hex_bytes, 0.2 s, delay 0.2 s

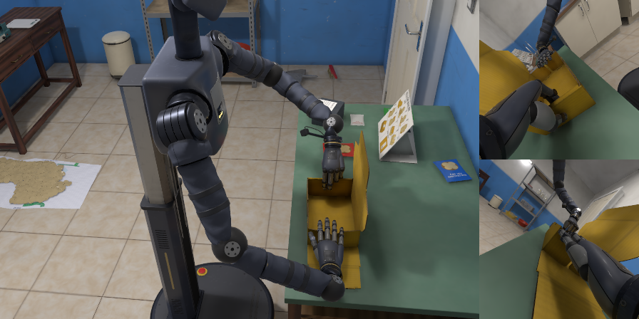R 200 1167 1027, 10 79 61, 7 -62 78, 29, tips 56 104 74, 27 144 96, 4 153 102, -18 145 97, -40 122 85. L 247 1117 1299, -2 99 -17, 14 17 98, 6, tips 15 -33 124, 23 -54 124, 6 -54 123, -11 -44 56, -22 -42 51. Base. Camera 1987, -4 60 80, 100 6 0

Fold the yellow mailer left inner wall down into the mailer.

800800800800800800B668008008008008008008008008008008008008008008007FE80A83E7878017E7FFF7FF82880F7FE7EF8058007F0803800800800800800800800800800
